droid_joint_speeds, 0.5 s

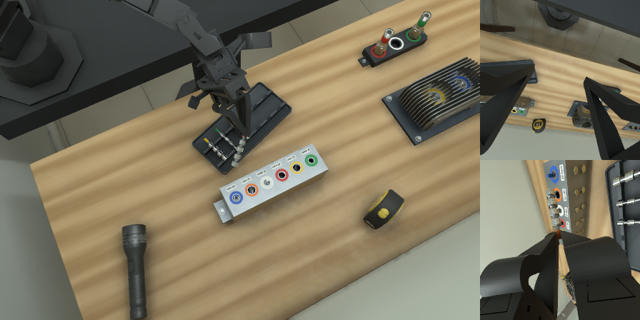R joints 47 13 101 -54 35 -15, 487 -148 135, 75 14 -64, -64 -10 -77, 4. L joints 63 28 50 -1 103 62, 287 44 208, 1 2 -100, 0 100 2, 66. Camera 731 -288 747, -30 16 -94, 46 89 1

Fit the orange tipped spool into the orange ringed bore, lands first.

[-0.16, 0.16, -0.36, 0.17, 0.17, 1.70, 1.00, 0.00, 0.00, 0.00, 0.00, 0.00, 0.00, 0.00]
